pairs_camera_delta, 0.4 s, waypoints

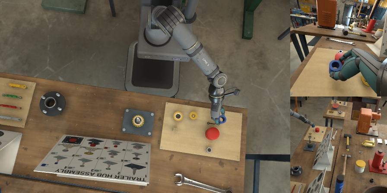R 351 104 1115, 49 47 73, -49 85 -21, 19, tips 13 17 104, 12 61 105, 5 37 53. Base. Camera 1172, 1 -23 -97

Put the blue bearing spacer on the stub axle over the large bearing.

position x=-155 y=-13 z=-62 rotation rx=-0.5 ry=+5.5 rz=+22.5 grip=-15 thumb thumb_x=+1 thumb_y=+14 thumb_z=-3 index index_x=+2 index_y=-15 index_z=-3 middle middle_x=+0 middle_y=+0 middle_z=+0 | base forward=+0 left=+0 turn_left=+0.0
